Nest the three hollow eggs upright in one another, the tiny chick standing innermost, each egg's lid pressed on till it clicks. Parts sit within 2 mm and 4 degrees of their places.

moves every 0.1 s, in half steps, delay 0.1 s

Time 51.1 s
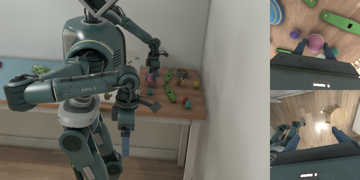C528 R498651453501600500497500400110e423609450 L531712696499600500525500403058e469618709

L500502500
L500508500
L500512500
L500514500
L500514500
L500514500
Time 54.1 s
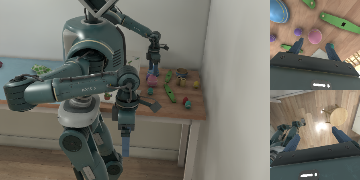C528 R498651453501600500497500400110e423609450 L531702696500600500525500403076e464617709

hold
L500502500
hold
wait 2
L500506500
L500516500
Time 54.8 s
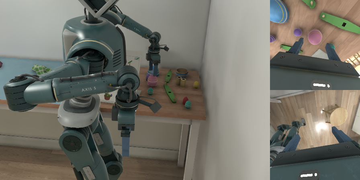C528 R498651453501600500497500400110e423609450 L531703696500600500525500403076e464617709

L500528500
L502536500
L502540500
L500540500
L502530500
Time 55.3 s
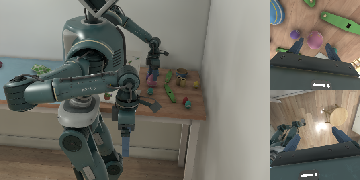C528 R498651453501600500497500400110e423609450 L531712696500600500525500403076e468617709

L500518500
L500508500
hold
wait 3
L500500500500500500478
hold
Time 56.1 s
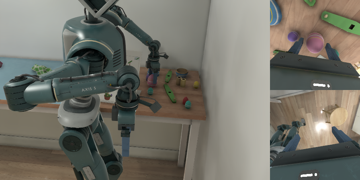C528 R498651453501600500497500400110e423609450 L531715696500600500525500403076e471618709

hold
hold
hold
hold
L500500500500500500495
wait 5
L500490500
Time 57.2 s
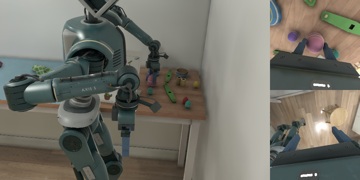C528 R498651453501600500497500400110e423609450 L531715696500600500525500403057e471618709

L500476500
L500454500
L498436500
L498426500
L500430500
